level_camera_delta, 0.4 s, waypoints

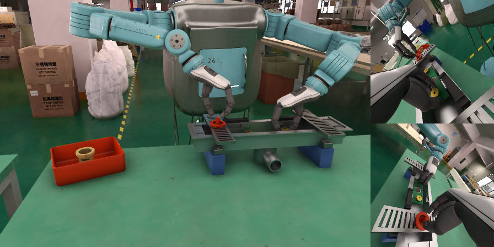R 91 273 790, 5 100 -2, 91 -5 -41, 21, tips 15 29 124, 21 65 125, 4 65 125. L 300 335 809, -6 100 -1, 99 6 11, 18, tips 15 -30 124, 21 -64 125, 4 -62 125. Base. Camera 438, 0 36 93, 100 1 0

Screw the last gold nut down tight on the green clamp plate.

R500500500500500500499t500500500i500499500m500501500 L495501500500500497514t500508500i500492500m500491500 B500500500
